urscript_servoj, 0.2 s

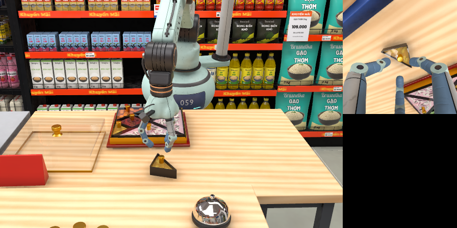R joints 25 47 67 4 60 139, 556 -267 914, -1 0 -100, -97 -24 0, 45, tips 0 -30 146, 27 15 146, -26 15 146. Torso joints 275. Base. Camera 1453 -523 1414, -87 28 -40, 30 95 0
servoj([0.4390, 0.8185, 1.1614, 0.0693, 1.0449, 2.4282])
rq_move(174)
set_thumb([0.000, -0.030, 0.146])
set_index([0.027, 0.015, 0.146])
set_middle([-0.026, 0.015, 0.146])
set_torso([0.275])
set_base([0.000, 0.000, 0.0000])

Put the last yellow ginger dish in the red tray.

servoj([0.4362, 0.8439, 1.1670, 0.0728, 1.0056, 2.4266])
rq_move(175)
set_thumb([0.000, -0.031, 0.146])
